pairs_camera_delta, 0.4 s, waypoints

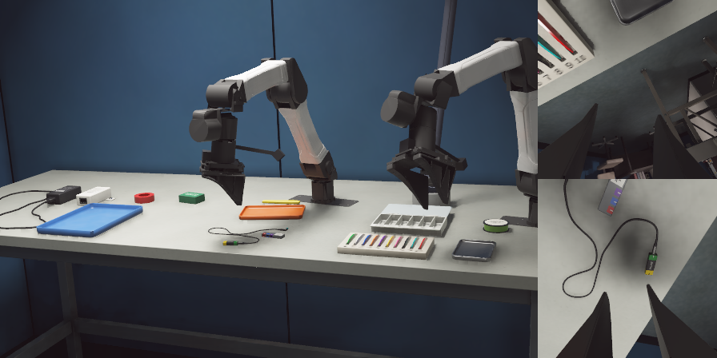R -73 47 1733, -8 98 20, 16 21 -96, 37. L 349 47 1521, -11 94 -33, 51 -24 -83, 56. Camera 527, -5 -97 -22

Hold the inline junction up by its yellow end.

R: position x=-32 y=+56 z=-38 rotation rx=+0.1 ry=+13.7 rz=+6.5 | L: position x=-65 y=-6 z=+37 rotation rx=-19.0 ry=+16.2 rz=+4.4 grip=-7
